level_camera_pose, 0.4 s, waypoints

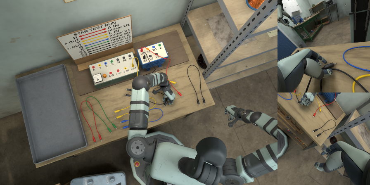R 526 1296 172, 8 94 -32, -26 33 91, 17, tips 13 19 104, 12 60 105, 6 36 62, -8 34 55. L 182 1427 282, -19 91 -36, -87 0 49, 13, tips 13 -21 104, 13 -56 105, 5 -37 63, -8 -34 56. Base. Camera 2268, 0 97 24, 100 0 0
R632824293508594468474533591017t500500500i500500500m500500500r500500500 L546857320481591464413500549013t500500500i500500500m500500500r500500500 B500500500

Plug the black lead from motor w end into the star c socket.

Rr500501500 L546858320480591464413500549012m499500500
